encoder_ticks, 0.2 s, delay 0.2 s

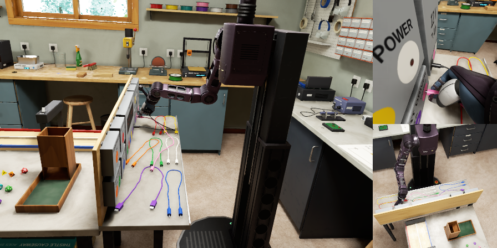R joints 3 23 1 95 -3 -77 119, 470 -352 80, 58 17 -79, -18 -93 -33, 2, tips 9 31 104, 13 53 107, 6 38 53, -8 36 47, -19 35 43. Torso joints 788. Base. Camera 356 1063 611, -9 -92 -38, -100 8 6
2083,2304,2061,3134,2012,1169,3401,2,9,31,104,13,53,107,6,38,53,-8,36,47,-19,35,43,788,0,0,2048

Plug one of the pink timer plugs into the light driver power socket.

2064,2309,2067,3146,2019,1187,3397,14,13,22,104,13,58,105,6,37,57,-8,35,51,-18,33,47,788,0,0,2048
